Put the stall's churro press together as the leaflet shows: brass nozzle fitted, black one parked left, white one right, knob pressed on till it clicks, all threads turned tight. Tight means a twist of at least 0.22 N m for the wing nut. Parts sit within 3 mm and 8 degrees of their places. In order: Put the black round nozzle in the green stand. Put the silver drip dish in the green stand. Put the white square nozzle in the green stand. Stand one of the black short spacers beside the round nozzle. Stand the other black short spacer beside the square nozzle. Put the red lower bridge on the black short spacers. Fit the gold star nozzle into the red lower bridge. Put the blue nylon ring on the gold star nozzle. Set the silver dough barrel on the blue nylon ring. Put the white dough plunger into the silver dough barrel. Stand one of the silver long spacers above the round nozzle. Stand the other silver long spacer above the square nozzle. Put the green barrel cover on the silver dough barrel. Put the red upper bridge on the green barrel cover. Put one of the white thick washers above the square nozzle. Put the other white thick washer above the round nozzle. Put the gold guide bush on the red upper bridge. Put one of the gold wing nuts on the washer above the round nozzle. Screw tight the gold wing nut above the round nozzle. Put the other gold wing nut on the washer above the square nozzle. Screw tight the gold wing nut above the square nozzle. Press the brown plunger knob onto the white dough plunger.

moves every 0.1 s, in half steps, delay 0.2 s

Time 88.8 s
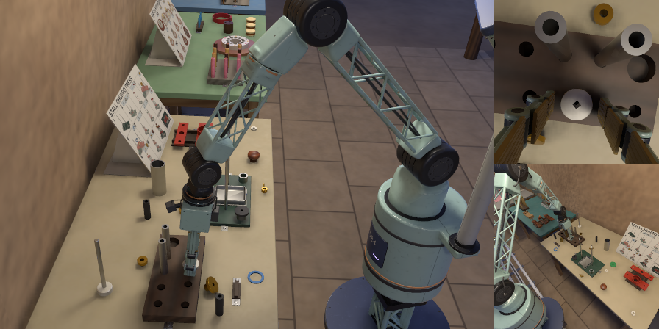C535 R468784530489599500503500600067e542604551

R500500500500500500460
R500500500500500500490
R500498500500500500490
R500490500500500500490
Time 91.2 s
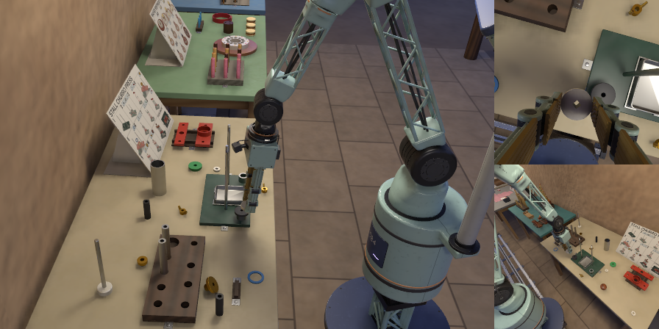C535 R512765580489599497489502599048e577577583

R509494612505494496500
R497494614505494496500
R488494612506494498500
R479496611506496498500
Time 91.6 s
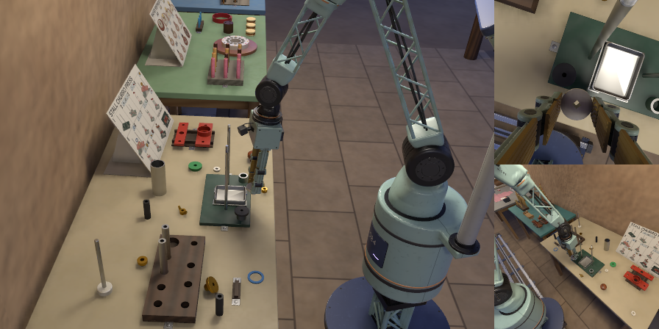C535 R515763606490599496483503599048e581576599

R476496609506496498500
R475498604506496498500
R475500597506496500500
R479506582506496500500
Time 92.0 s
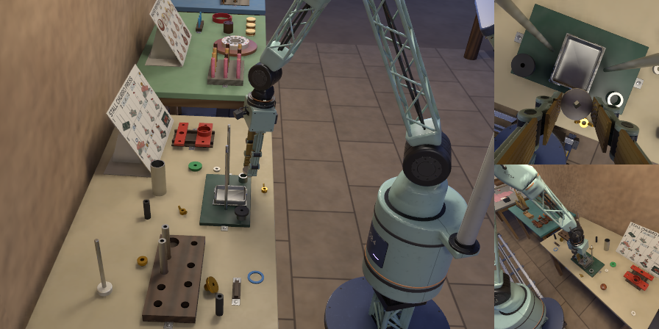C535 R511762626491599495480503598048e579577608

R484510563504496501500
R489512541
R493512525
hold
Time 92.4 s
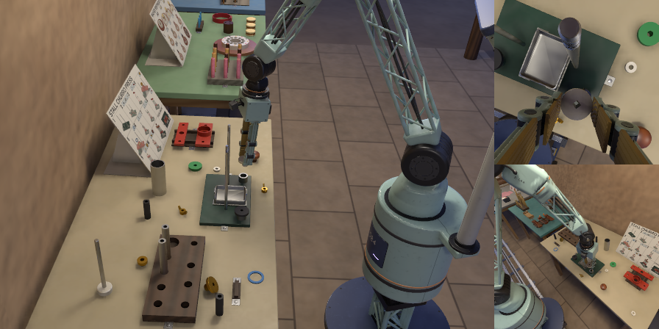C535 R508763641491600496477502597048e576580617

hold
hold
hold
hold
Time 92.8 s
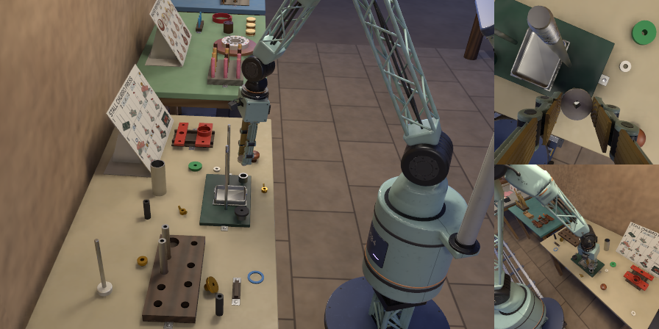C535 R507764643491600497477500597048e575582618

R498510501
R498522501
R498538501501500502500
R500548500
R500546500
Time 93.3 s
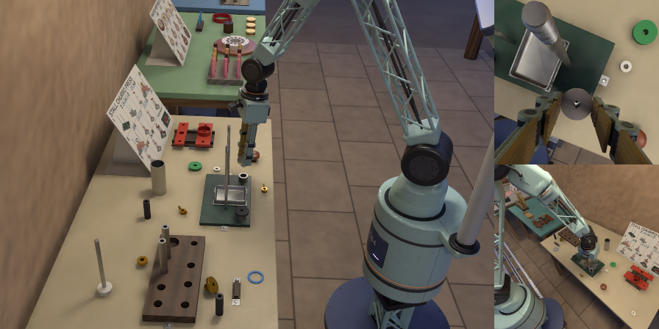C535 R507766643491600497477500597048e573583619

R502534499
R502524499
R500522500
R500520500
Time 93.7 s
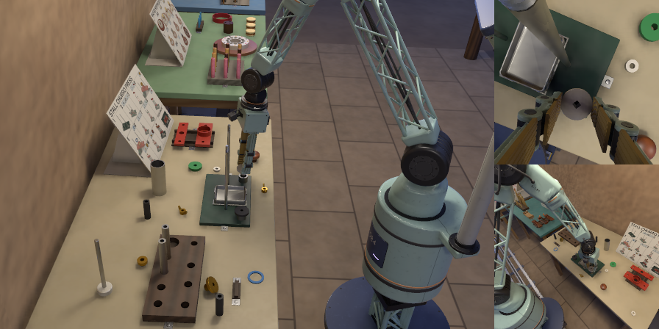C535 R507775643490599497477500597048e566587622

R500520500
R500518500
R500514500
hold
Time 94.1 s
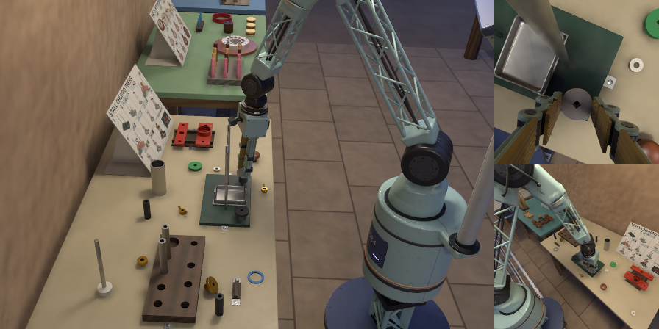C535 R507780643490599498477500597048e563590624

R500502500
hold
hold
R500502500500500500514
hold
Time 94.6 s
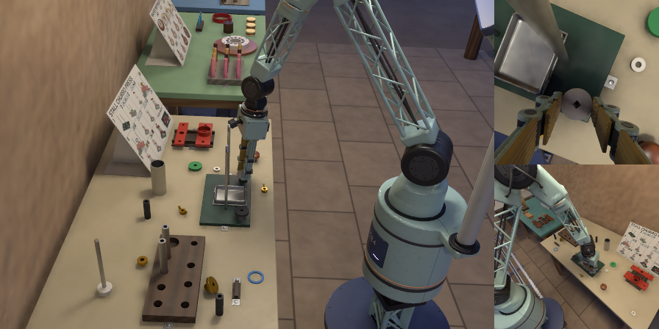C535 R507781643490599498477500597048e562590624

hold
hold
hold
hold
R500492500
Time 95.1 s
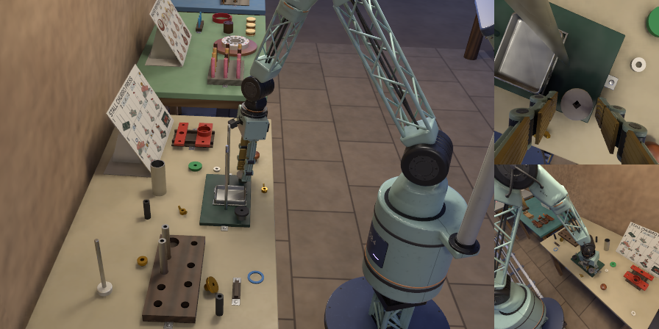C535 R507782643490599498477500597062e561591624

R500482500
R500460500
R500436500
R502424491
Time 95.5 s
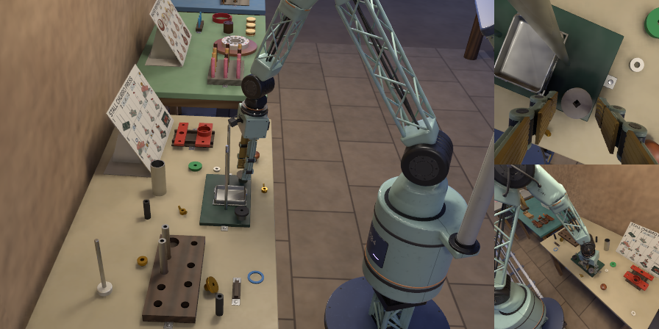C535 R507779643490599498477500597062e563590624

R503428476501500496500
R506444450500500494482
R509460420501500489500
R511478398502500487500
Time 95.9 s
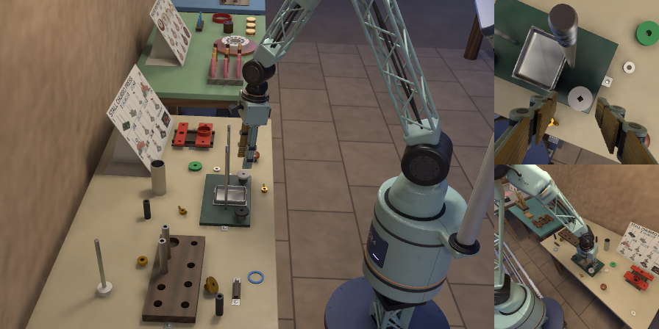C535 R508764640491600498477500597062e574582617

R513490390502500487500
R517494389500500487500
R516496387500498485500
R515496389500498485500
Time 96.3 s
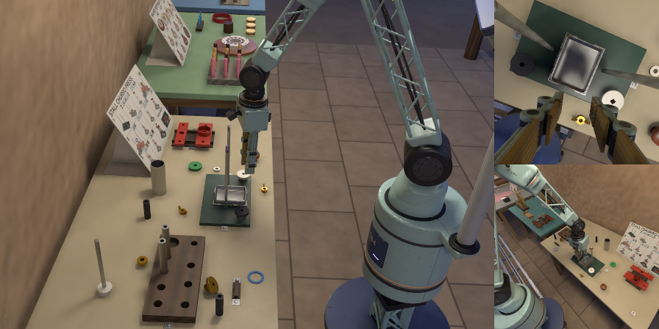C535 R510759619498600501477498597044e577578604

R513496392498500486500
R509496399498500486500
R505498411497500489500
R499502413497500489500
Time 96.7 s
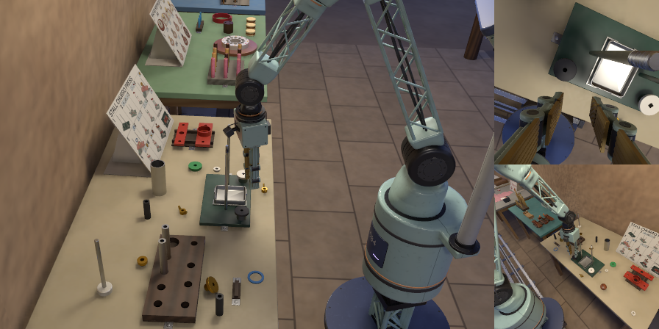C535 R513758597507600504477498597044e576578591

R493504406497500489500
R489508395498500486500
R488508391498502486500
R487510389498502486500
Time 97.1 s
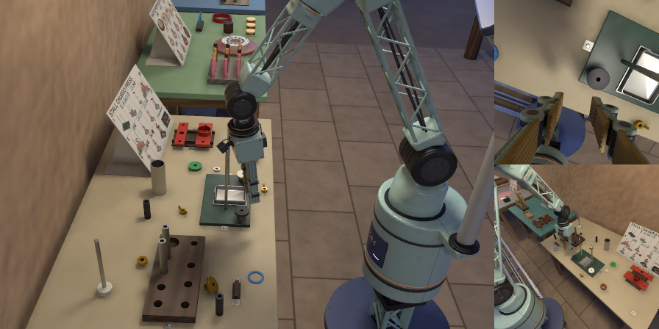C535 R512758578515599506476498597044e572580581

R487510387498500486500
R487510387498500486500
R483510388498500486500
R477510390498502486500
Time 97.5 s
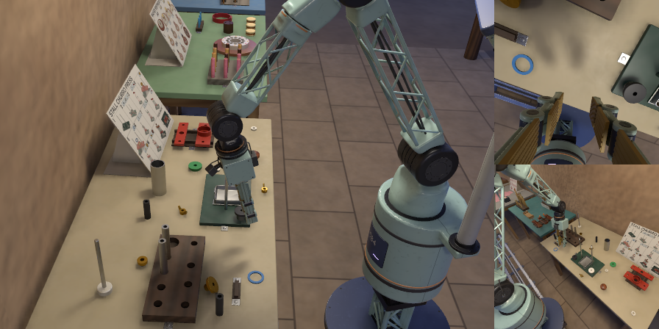C535 R509759555524597508476498597044e563585567

R473512389498502486500
R469512390498500486500
R466512393498500488500
R462510394498502488500
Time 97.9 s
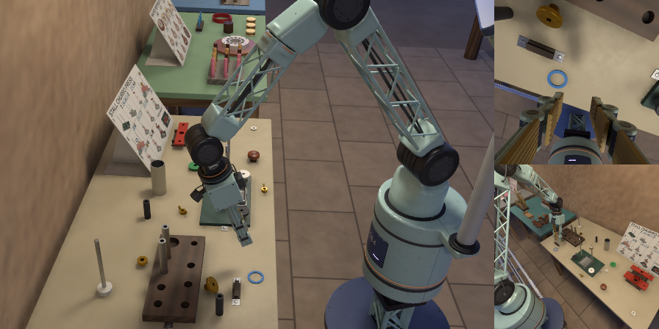C535 R504761532533594510476498597044e554594553

R462510394500502487500
R463512396498502488500
R465512404498502488500
R470510419499500490500
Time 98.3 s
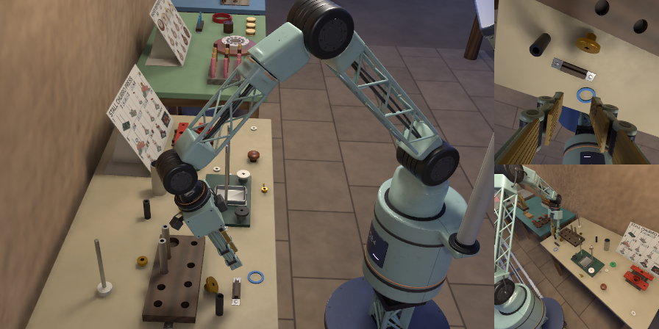C535 R496762507542590512476498597044e542610536

R475510432498500492500
R485508450496502495500
R489506470497502497500
R495504483
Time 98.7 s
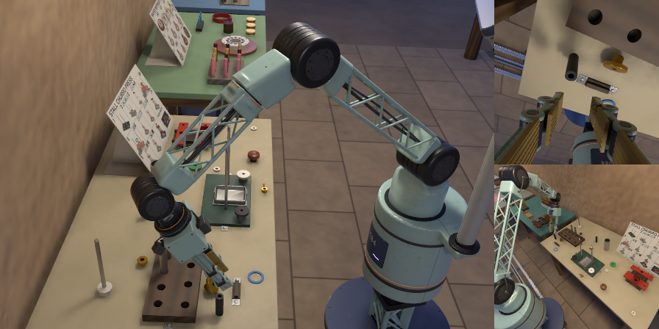C535 R491763494547587513476499597044e536619528

R498502492498502499500
hold
hold
hold
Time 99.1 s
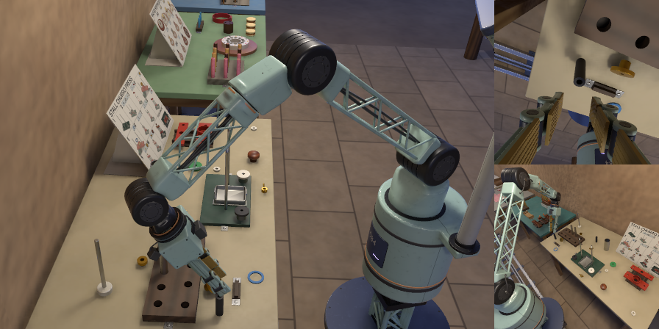C535 R490764491549587512477500597044e534623526

R500510500
R501522502
R501540502
R500552500
